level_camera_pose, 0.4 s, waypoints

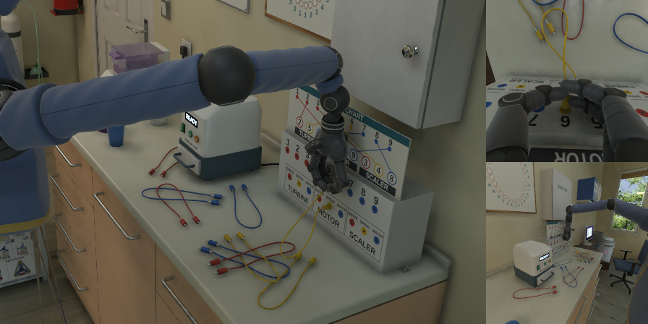R 276 848 1612, 4 100 3, -51 -1 86, 0, tips 0 -12 159, 15 -1 158, -15 13 161. Base. Camera 1909, 2 44 90, 100 -5 0
R569712653504600503449499586000t500500500i500500500m500500500 B500500500

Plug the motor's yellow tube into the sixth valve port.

R570711653504600503449499586000t500515490i500493495m500485492
